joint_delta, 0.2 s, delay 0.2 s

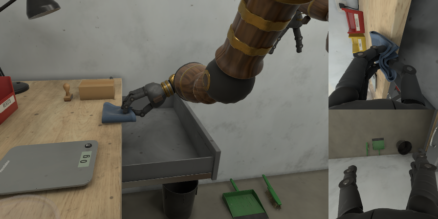R joints 53 0 62 0 -114 -90, 699 -237 454, 0 0 -100, 0 100 0, 126, tips 0 -75 145, 23 74 147, 0 74 147, -23 74 147. L joints 28 -2 50 -67 -87 101, 591 425 267, -1 90 -43, 0 -43 -90, 7, tips 0 13 146, 23 -2 146, 0 -12 148, -23 -3 146. Torso joints 916. Camera -113 424 585, 89 -17 -42, -18 -98 2

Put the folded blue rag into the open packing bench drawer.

R500500501500500500500 L493486454529545534493t500486494i500505498m500510497r500504499
